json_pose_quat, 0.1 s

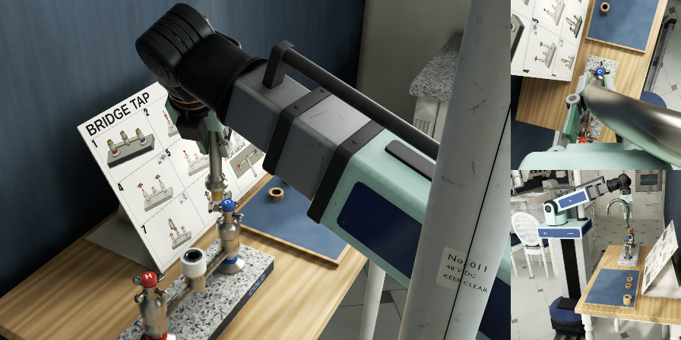R 230 559 295, 48 14 -86, 27 -96 -1, 19. Camera -357 144 724, 72 42 -55, 51 -86 0
{"arm": {"position": [0.230, 0.559, 0.295], "rotation": [0.039, -0.957, -0.129, -0.259], "gripper": 0.019}}

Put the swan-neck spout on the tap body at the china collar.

{"arm": {"position": [0.170, 0.553, 0.279], "rotation": [0.034, -0.957, -0.131, -0.256], "gripper": 0.000}}
